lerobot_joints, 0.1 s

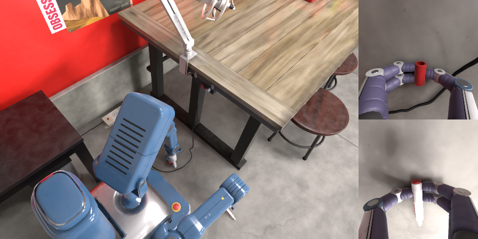R joints 108 5 94 -8 -12 11, 494 -258 0, 0 0 -100, 99 -14 0, 11, tips 0 -16 129, 12 12 130, -12 12 129. L joints 109 -6 101 14 -7 67, 461 194 1, 0 0 -100, -25 -97 0, 10, tips 0 16 129, 12 -11 129, -12 -11 129. Torso joints 15. Camera -26 -311 1491, 43 40 -81, 71 -70 3
{"right_j1.pos": 107.6, "right_j2.pos": 5.5, "right_j3.pos": 94.0, "right_j4.pos": -8.3, "right_j5.pos": -12.4, "right_j6.pos": 10.8, "right_grip.pos": 9, "right_thumb_x.pos": 0.0, "right_thumb_y.pos": -16.2, "right_thumb_z.pos": 128.6, "right_index_x.pos": 11.5, "right_index_y.pos": 12.1, "right_index_z.pos": 129.5, "right_middle_x.pos": -11.5, "right_middle_y.pos": 12.4, "right_middle_z.pos": 129.4, "left_j1.pos": 109.1, "left_j2.pos": -6.3, "left_j3.pos": 101.1, "left_j4.pos": 14.2, "left_j5.pos": -7.2, "left_j6.pos": 67.3, "left_grip.pos": 8, "left_thumb_x.pos": 0.0, "left_thumb_y.pos": 15.7, "left_thumb_z.pos": 128.8, "left_index_x.pos": 11.5, "left_index_y.pos": -11.2, "left_index_z.pos": 128.8, "left_middle_x.pos": -11.5, "left_middle_y.pos": -11.2, "left_middle_z.pos": 128.6, "t1.pos": 15.3}

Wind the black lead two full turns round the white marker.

{"right_j1.pos": 108.3, "right_j2.pos": 5.7, "right_j3.pos": 94.5, "right_j4.pos": -8.7, "right_j5.pos": -12.7, "right_j6.pos": 11.0, "right_grip.pos": 0, "right_thumb_x.pos": 0.0, "right_thumb_y.pos": 3.0, "right_thumb_z.pos": 115.7, "right_index_x.pos": 11.5, "right_index_y.pos": -4.4, "right_index_z.pos": 119.8, "right_middle_x.pos": -11.5, "right_middle_y.pos": -4.0, "right_middle_z.pos": 119.8, "left_j1.pos": 109.9, "left_j2.pos": -6.4, "left_j3.pos": 101.7, "left_j4.pos": 14.7, "left_j5.pos": -7.4, "left_j6.pos": 66.9, "left_grip.pos": 0, "left_thumb_x.pos": 0.0, "left_thumb_y.pos": -4.4, "left_thumb_z.pos": 115.8, "left_index_x.pos": 11.5, "left_index_y.pos": 4.7, "left_index_z.pos": 120.9, "left_middle_x.pos": -11.5, "left_middle_y.pos": 4.8, "left_middle_z.pos": 119.9, "t1.pos": 15.4}
